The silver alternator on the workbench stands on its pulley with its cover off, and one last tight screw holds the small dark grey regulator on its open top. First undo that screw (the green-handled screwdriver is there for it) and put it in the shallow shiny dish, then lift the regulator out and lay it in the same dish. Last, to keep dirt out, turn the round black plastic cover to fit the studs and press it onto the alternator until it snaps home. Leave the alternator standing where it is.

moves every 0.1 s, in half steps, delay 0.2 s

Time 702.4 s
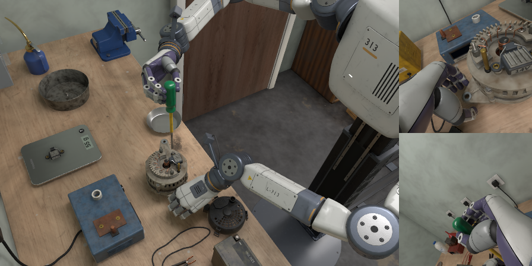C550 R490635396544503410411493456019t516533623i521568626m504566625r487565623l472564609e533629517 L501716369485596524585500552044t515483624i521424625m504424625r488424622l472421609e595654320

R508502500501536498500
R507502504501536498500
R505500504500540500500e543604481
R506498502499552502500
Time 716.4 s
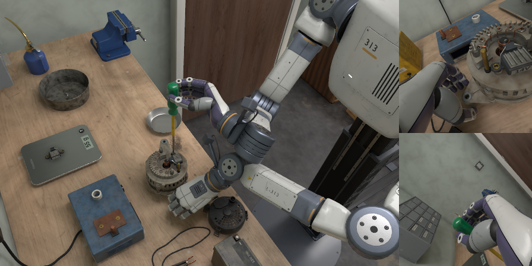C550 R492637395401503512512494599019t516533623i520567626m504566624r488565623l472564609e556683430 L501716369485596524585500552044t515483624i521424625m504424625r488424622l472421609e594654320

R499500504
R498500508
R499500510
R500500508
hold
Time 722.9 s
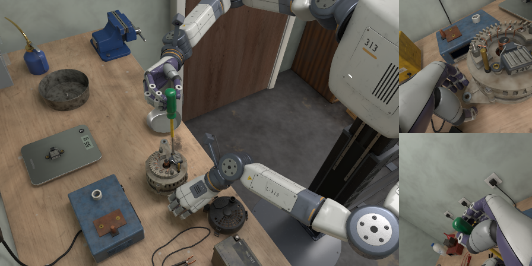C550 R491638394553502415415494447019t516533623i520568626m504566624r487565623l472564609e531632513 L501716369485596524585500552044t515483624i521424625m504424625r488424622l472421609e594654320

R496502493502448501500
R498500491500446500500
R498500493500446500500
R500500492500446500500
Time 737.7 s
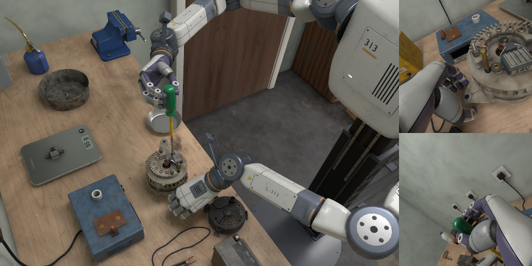C550 R490638396558501418419493442019t516533623i521568625m504567625r487565623l472564609e532634514 L501716369486596524585500552044t515483624i521424625m504424625r488424622l472421609e594654320

R499476502
R498462506499500504500
R498458516500496506500
R494464536503490513500
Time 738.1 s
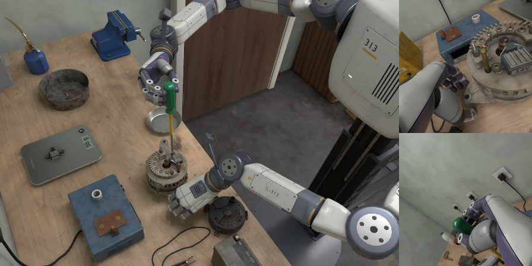C550 R490635396558501418419493442019t516533623i521568625m504567625r487565623l472564609e531633514 L501716369486596524585500552044t515483624i521424625m504424625r488424622l472421609e594654320

R493478556504486522500
R491494568505482528500
R491506570505478533500
R492516560505476533500
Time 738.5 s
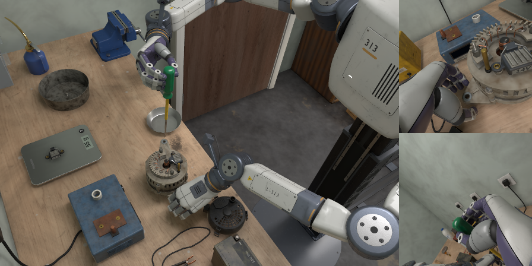C550 R489630405563510423424486437019t516533623i521567625m504567625r487565623l472564609e532628516 L501716369485596524585500552044t515483624i521424625m504424625r488424622l472421609e594654320

R493524546505476533500
R496534530507476535500
R499542520507476535500
R500546515505476533500
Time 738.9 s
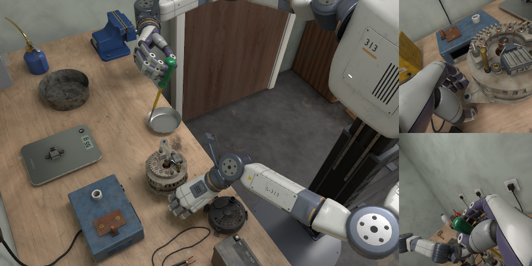C550 R488635417570530436442472424019t516533623i521567625m504567625r487565623l472564609e532628516 L501716369485596524585500552044t515483624i521424625m504424625r488424622l472421609e594654320

R501546513505478533500
R501546513507478535500
R503546513507476535500
R503546513507476533500
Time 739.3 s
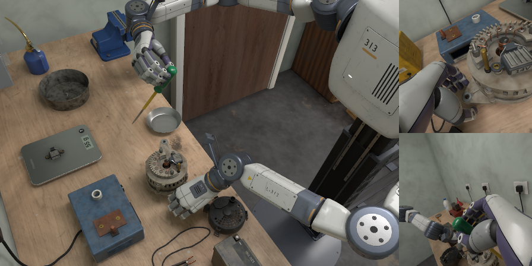C550 R488645420570550448462464415019t516533623i521567625m504567625r487565623l472564609e529630511 L501716369486596524585500552044t515483624i521424625m504424625r488424622l472421609e594654320

R503548513505476533500
R503548513505476535500
R503548513507478535500
R503546511507478533500
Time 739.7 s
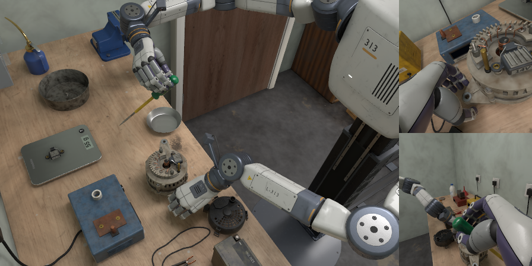C550 R488654423565565460483462409019t516533623i521567625m504567625r487565623l472564609e527632508 L501716369486596524585500552044t515483624i521424625m504424625r488424622l472421609e594654320

R504546514507478533500
R504546514505476535500
R504548514505476535500
R504548514507476535500
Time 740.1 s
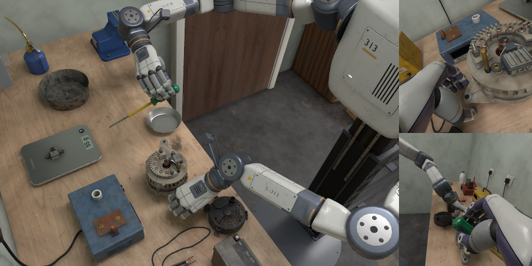C550 R488666427551582474508465407019t516533623i521567625m504567625r487565623l472564609e525633506 L501716369486596524585500552044t515483624i521424625m504424625r488424622l472421609e594654320

R505548512507478533500
R505550512507478533500
R507556510505478533500r500495498
R509566505505478533500
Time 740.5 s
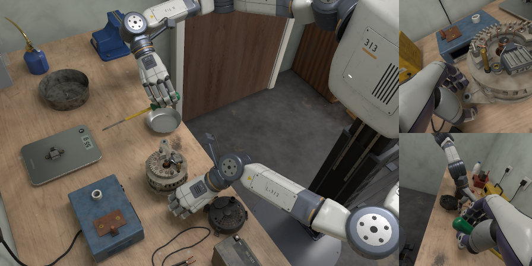C550 R489676429534593485530474408019t516533623i521567625m504567625r487565623l472564609e526633506 L501716369486596524585500552044t515483624i521424625m504424625r488424622l472421609e594654320

R511576499505480533500
R513590491504480530500
R516600486505480528500
R518608480505482526500
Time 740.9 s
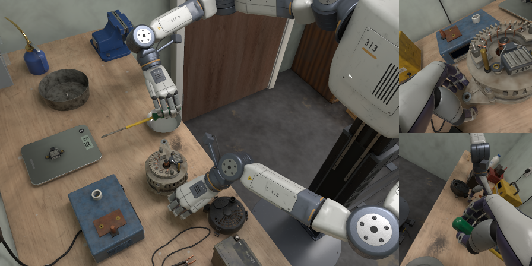C550 R489689430517598492546485412019t516533623i521567625m504566625r487565623l472564609e526634507 L501716369486596524585500552044t515483624i521424625m504424625r488424622l472421609e594654320

R516604480504484524500
R513586483503488518500
R510564488503492513500
R507546491502496509500
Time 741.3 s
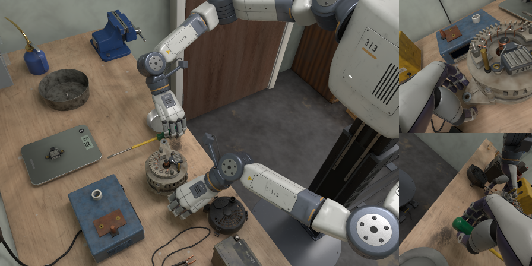C550 R492711426500600496559497419019t516533623i521567625m504566625r487565623l472564609e527642503 L501716369486596524585500552044t515483624i521424625m504424625r488424622l472421609e594654320

R505538495
R504534495499500502500 Lt500499500
R504534495
R501530496
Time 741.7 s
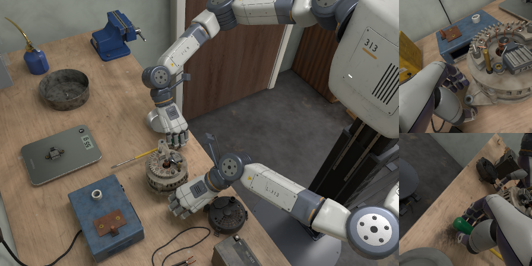C550 R493719425496600497560500420019t516533623i521567625m504566625r487565623l472564609e527644502 L501716369486596524585500552045t515483624i521424625m504424625r488424622l472421609e594654320

R502524499
R502514499
hold
hold
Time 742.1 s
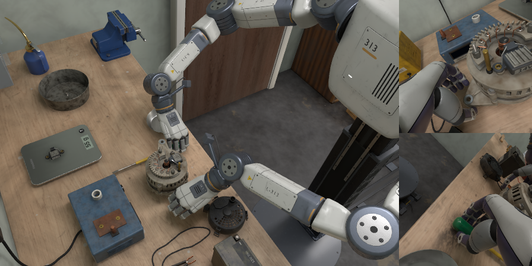C550 R494725424496600497560500420019t516533623i521567625m504566625r487565623l472564609e527647500 L501716369486596524585500552044t515483624i521424625m504424625r488424622l472421609e594654320

Rt500518493i499489497m501494498
Rt500506498i500496499m500498499r500499500
Rt500499500i500501500m500501500r500501500l500501500
Rt500497500i500503500m500503500r500504500l500504500
Rt500496500i500505500m500505500r500506500l500506500
Rt499491501i500507500m500507500r500509499l500511500
Rt499491501i500503500m500504500r501506499
